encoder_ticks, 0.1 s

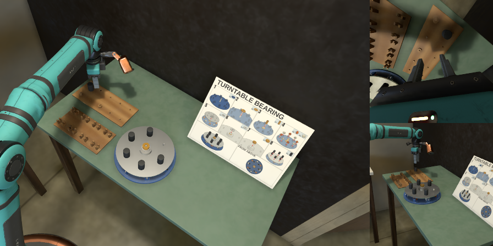R joints -24 18 81 -1 81 66, 772 321 923, 0 -1 -100, 66 75 -1, 41. Camera 246 -393 1847, 53 26 -81, 60 -79 14
1770,2255,2967,2042,2970,2802,41

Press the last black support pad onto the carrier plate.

1733,2295,2929,2046,2966,2837,41
